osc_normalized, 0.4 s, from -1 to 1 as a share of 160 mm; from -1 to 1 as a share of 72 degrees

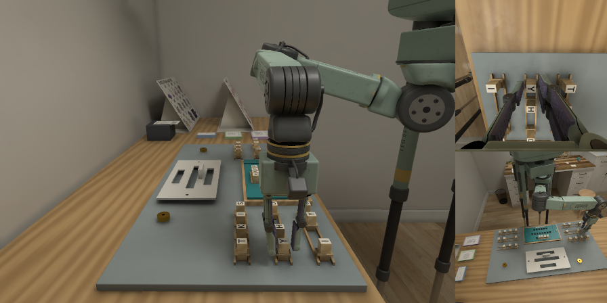R 643 194 56, 0 0 -100, 98 -22 0, 28. Base. Camera 811 582 340, -18 -94 -30, -98 19 -2

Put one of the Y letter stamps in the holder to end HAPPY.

[-0.002, 0.001, 0.002, 0.000, 0.000, 0.000, 0.78, 0.000, 0.000, 0.000]
